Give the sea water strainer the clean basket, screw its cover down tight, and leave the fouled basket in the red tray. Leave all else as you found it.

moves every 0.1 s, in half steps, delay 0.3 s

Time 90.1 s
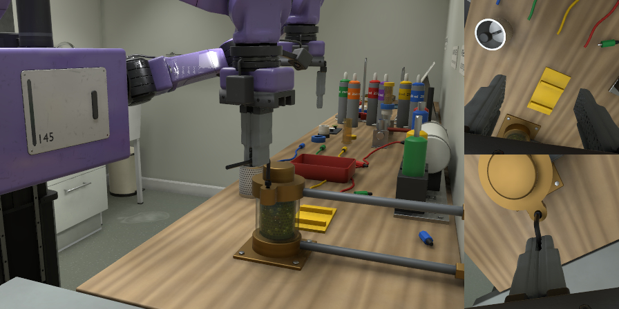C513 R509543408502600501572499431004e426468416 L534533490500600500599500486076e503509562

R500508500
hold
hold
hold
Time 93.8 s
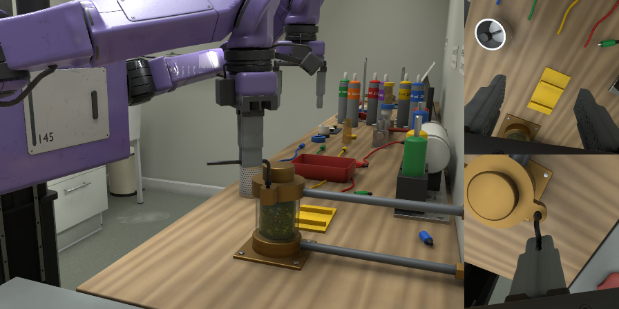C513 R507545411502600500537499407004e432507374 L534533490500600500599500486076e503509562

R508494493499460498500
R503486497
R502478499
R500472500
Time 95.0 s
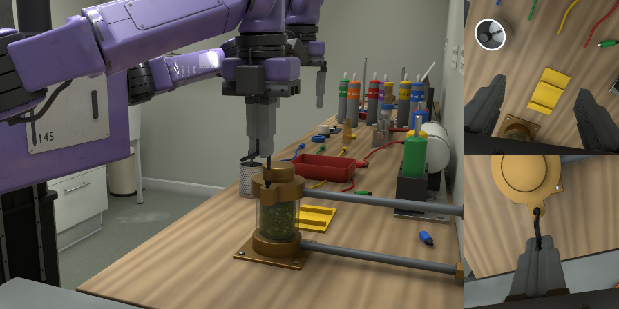C513 R511540407502600502590499456004e435511376 L534533490500600500599500486076e503509562

R483476478500506500500 L489506454
R468468454500512500500 L482510431
R447464424500520500500e448484450 L475514405
R429464397501528502500 L470516386
R416466379501532502500 L466518373e528496404
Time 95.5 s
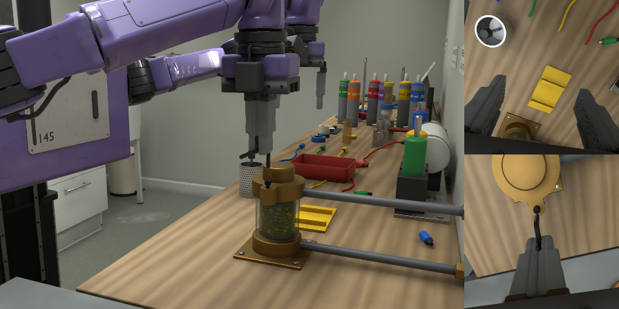C513 R510538406502600501590498456004e435510375 L534533488500600500599500486076e504508560

R410468372501534502500 L467518367e526498395
R411470373500534503500 L467518367e520500389
R416470382498534501500 L467518367e513498388
R432476403498528501500 L467518367e507500383
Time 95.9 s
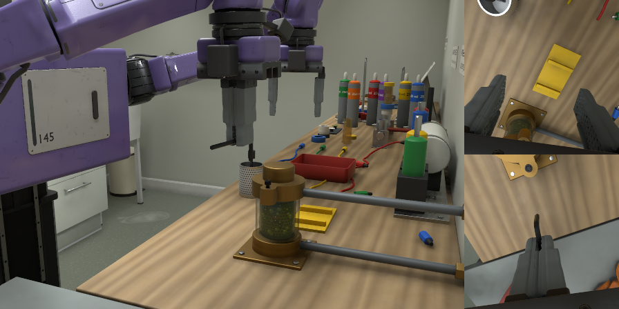C513 R501533393503600501584498445004e425508367 L530536472500600501599501486076e508507549

R448482428500520500500 L465518369e499500384
R468490457501512502500 L467518377e495506388
L472516392
L479512415
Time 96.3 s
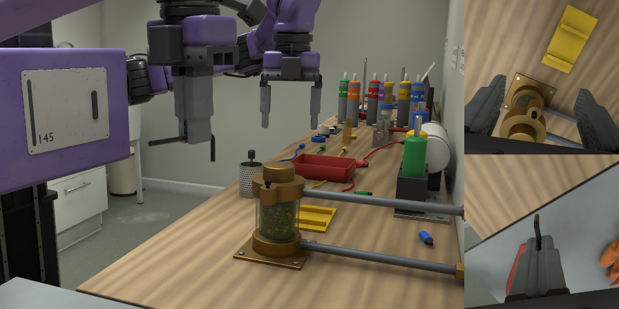C513 R489529375503600501573499432004e411505358 L525538453500600501599501486076e511506532

R499498498 L486508441
L491504465
hold
hold
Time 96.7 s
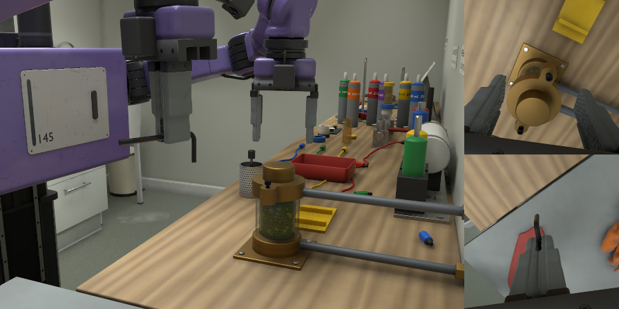C513 R485528370502600501569499428004e407505357 L520541435500600501599501486076e510506516

hold
hold
L505510506499500498460
L512522514499500498460
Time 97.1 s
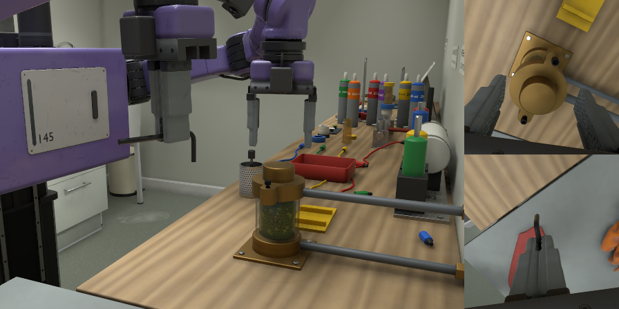C513 R485528370502600501569499428004e407505357 L519542431500600501599500486076e509506512

L520540523499500498460
L524554527500500500485e513542531
L521556524
L512550516500500500500
L507536508
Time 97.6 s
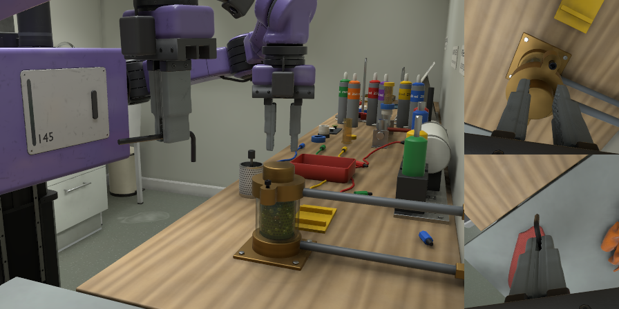C513 R485528370502600501569499428004e407505357 L521544432500600500599500486027e510508513

L501522504
hold
hold
hold
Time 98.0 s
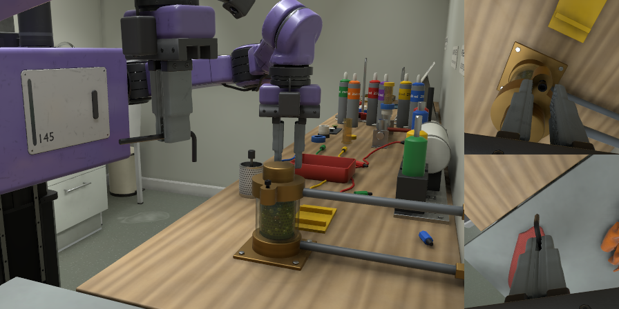C513 R485528370502600501569499428004e407505357 L523552435500600500599500486022e511513517

L500500500500500500478
hold
hold
hold
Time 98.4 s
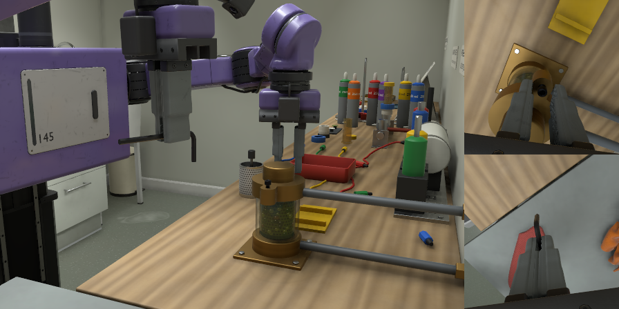C513 R485528370502600501569499428004e407505357 L523553435500600500599500486022e511514517

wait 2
L500494500
L500488500
L500478500
L498472501
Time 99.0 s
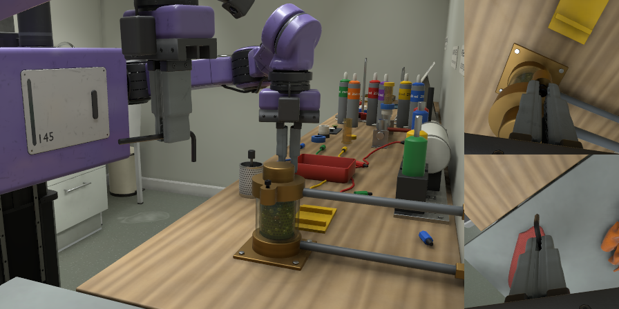C513 R485528370502600501569499428004e407505357 L523553435500600500599500486009e511514517

L495470510
L487472525
L471478555e505490557
L457486585e505494588
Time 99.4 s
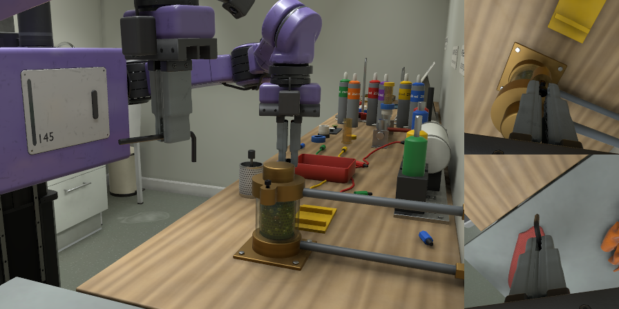C513 R485528370502600501569499428004e407505357 L523550435500600500599500486009e511513517

L449506600e504506602
L451530599e502518599
L461566574e502540578
L473596548
